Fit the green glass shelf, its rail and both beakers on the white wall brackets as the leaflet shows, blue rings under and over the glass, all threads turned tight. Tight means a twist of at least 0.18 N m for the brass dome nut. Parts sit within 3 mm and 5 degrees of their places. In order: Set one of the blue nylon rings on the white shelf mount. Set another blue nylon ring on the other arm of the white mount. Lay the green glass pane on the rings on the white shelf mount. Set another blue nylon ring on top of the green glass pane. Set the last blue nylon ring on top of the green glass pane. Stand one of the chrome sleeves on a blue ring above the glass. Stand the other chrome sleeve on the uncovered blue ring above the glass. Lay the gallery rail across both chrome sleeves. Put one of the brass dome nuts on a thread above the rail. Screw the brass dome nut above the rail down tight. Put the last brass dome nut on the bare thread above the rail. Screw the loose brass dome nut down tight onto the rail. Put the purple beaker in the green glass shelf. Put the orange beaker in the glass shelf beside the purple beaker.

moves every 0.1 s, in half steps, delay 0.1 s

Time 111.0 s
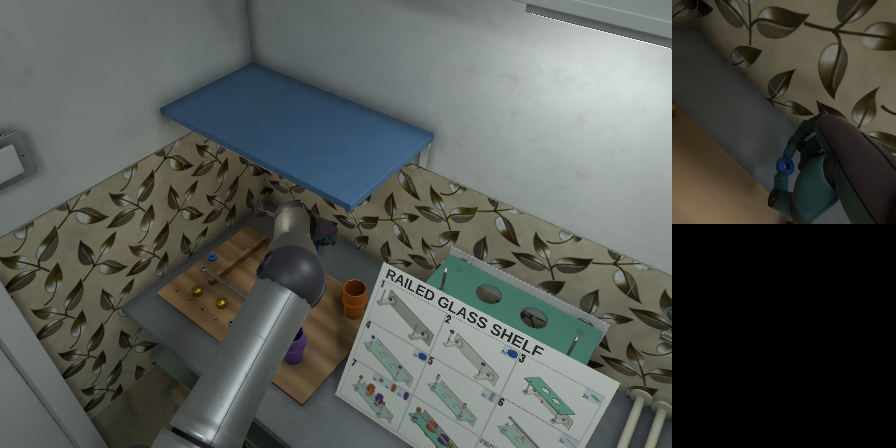C543 R488736480501600500543500590009t517530606i518563608m506545563r490543555l478542551e482644376

R570450437499446502500
R582438426501448503500
R589428416501450503500
R596420410502456501500
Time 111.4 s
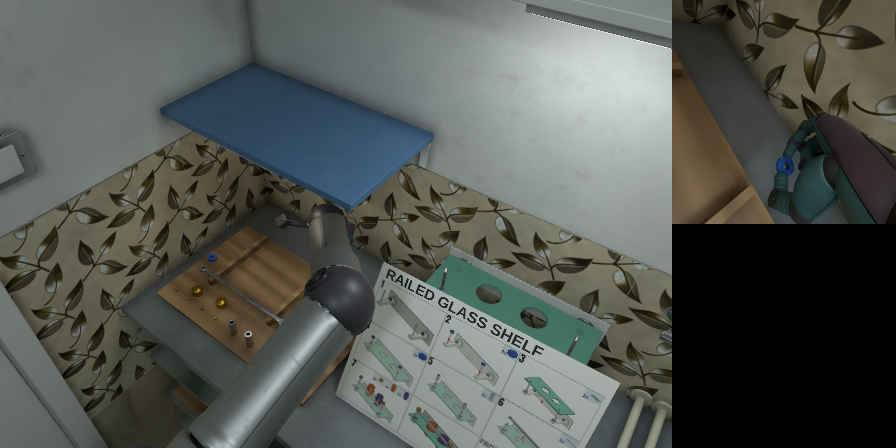C543 R499729471500600499516500599009t517530606i518563608m506545563r490543555l478542551e499642364

R597416406502464501500e592504383
R598414404500472500500e576500388
R598414402499480502500e562494392
R596412402e549488398
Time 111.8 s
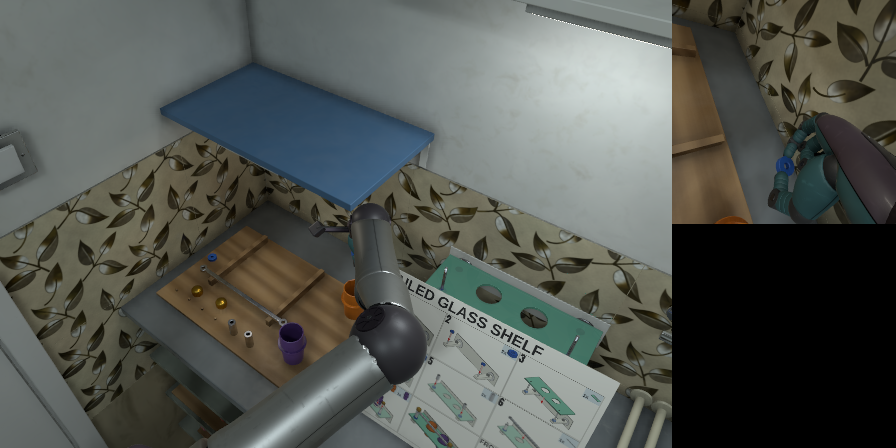C543 R514716457501600501497499600009t517530606i518563608m506545563r490543555l478542551e514641346

R596412402e537480403
R596412403499502502500e527476406
R598414404500508500500e519470412
R596416403498516499500e510464415
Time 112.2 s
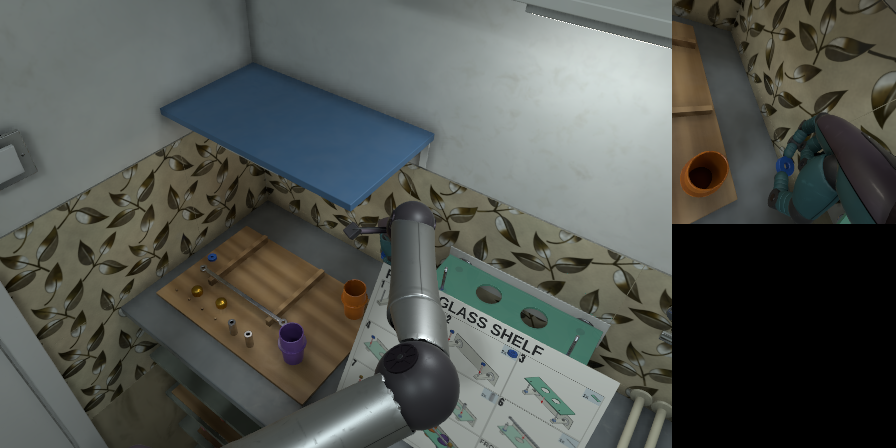C543 R529703443500600501495499600009t517530606i518563608m506545563r490543555l478542551e521638330

R598416404498522499500
R598416404497528501500
R600416405500534500500
R599420407500542500500
